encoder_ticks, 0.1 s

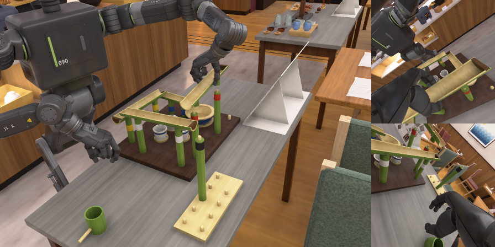R joints 50 50 -57 119 61 -64 10, 419 -127 179, 0 0 -100, 65 76 0, 37, tips 15 21 125, 24 72 126, 6 73 125, -10 41 66, -22 39 59. L joints 104 39 -110 65 127 -113 -134, 455 308 293, -2 6 -100, 95 31 0, 42, tips 15 -17 124, 24 -74 126, 6 -74 125, -10 -42 56, -22 -42 51. Torso joints 325. Base. Camera 1198 -459 801, -63 55 -54, 69 72 -6
2613,2615,1399,3397,2739,1316,2165,37,15,21,125,24,72,126,6,73,125,-10,41,66,-22,39,59,3228,2493,798,2788,3491,759,524,42,15,-17,124,24,-74,126,6,-74,125,-10,-42,56,-22,-42,51,325,0,0,2048

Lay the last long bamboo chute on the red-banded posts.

2619,2618,1389,3397,2740,1322,2168,37,15,21,125,24,72,126,6,73,125,-10,41,66,-21,39,59,3225,2483,778,2789,3487,769,494,27,15,-30,122,23,-68,125,7,-68,124,-11,-42,57,-22,-42,51,327,0,0,2048
